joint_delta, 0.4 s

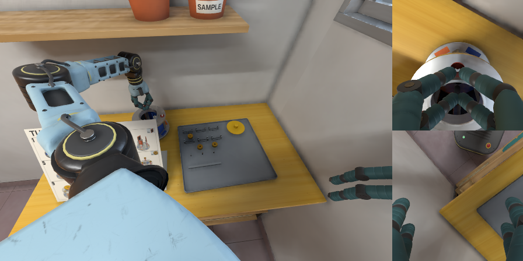R joints -46 147 64 110 -56 80 138, 402 -98 1161, 0 0 -100, -29 96 0, 112, tips 19 -66 131, 19 66 131, -19 66 131, -19 -66 131. L joints 84 102 -100 75 -85 75 -37, 289 675 957, 0 0 -100, 99 -16 0, 2, tips 18 9 131, 19 -9 132, -19 -5 130, -19 7 130. Torso joints 769. Base. Head 49 50. Camera 103 61 1465, 42 49 -77, 76 -65 0

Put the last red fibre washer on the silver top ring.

Ri500500500m500500500 L491491484491511477497498t500492497i500512495m500508496r500492497 E499500
